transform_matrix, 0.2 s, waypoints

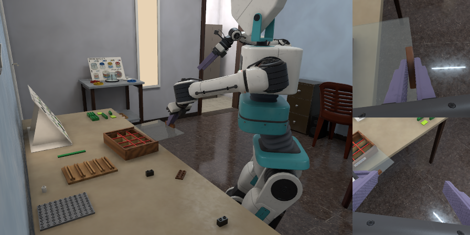R 352 -401 377, 68 3 -73, -7 -99 -11, 128. L 499 -208 84, 45 -42 -79, -66 -75 2, 13. Base. Camera 190 1133 553, 19 -93 -30, -98 -20 1
right matrix: 0.729 -0.068 0.681 0.352 -0.124 -0.992 0.034 -0.401 0.673 -0.109 -0.732 0.377; gripper: 0.128
left matrix: 0.599 -0.665 0.446 0.499 -0.517 -0.747 -0.418 -0.208 0.611 0.020 -0.791 0.084; gripper: 0.013
base: 0.000 0.000 0.000

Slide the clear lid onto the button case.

right matrix: 0.729 -0.068 0.681 0.352 -0.124 -0.992 0.034 -0.400 0.673 -0.109 -0.731 0.377
left matrix: 0.603 -0.665 0.441 0.497 -0.521 -0.747 -0.413 -0.205 0.604 0.019 -0.797 0.082; gripper: 0.000
